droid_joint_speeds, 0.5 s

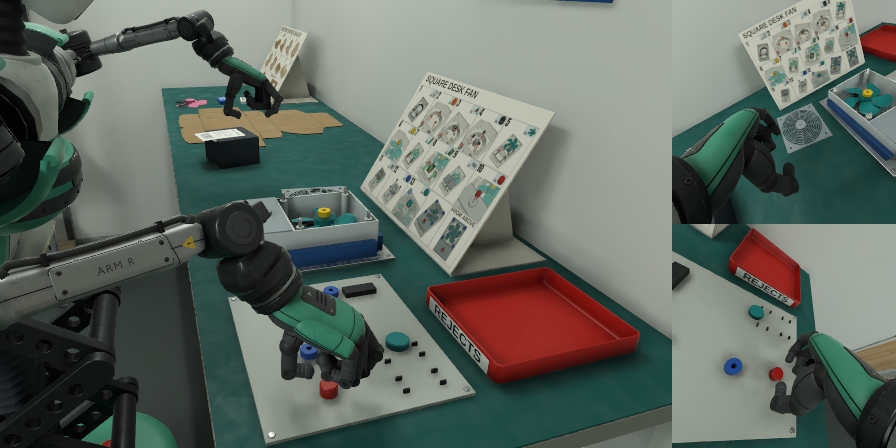R joints 128 109 -121 131 54 -63 47, 432 -410 22, -1 1 -100, 96 -28 -1, 20, tips 16 22 106, 17 71 108, 6 43 74, -10 40 66, -22 39 60. L joints 117 89 -88 129 91 -63 42, 466 245 169, -4 -30 -95, -100 10 1, 30, tips 16 -16 107, 16 -78 108, 6 -43 74, -10 -40 66, -22 -39 59. Torso joints 165. Base. Camera 288 -856 433, 29 86 -42, 95 -31 2

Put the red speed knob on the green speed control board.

[-0.08, -0.02, -0.09, -0.03, -0.12, 0.12, 0.08, 0.79, 0.000, 0.000, 0.000, 0.000, 0.000, 0.000, 0.000, 0.000, 0.000, 0.000, 0.000, 0.000, 0.000, 0.000, 0.000, 0.00, 0.00, 0.00, 0.00, 0.00, 0.00, 0.00, 0.68, 0.000, 0.000, 0.000, 0.000, 0.000, 0.000, 0.000, 0.000, 0.000, 0.000, 0.000, 0.000, 0.000, 0.000, 0.000, 0.000, 0.000, 0.000, 0.000]
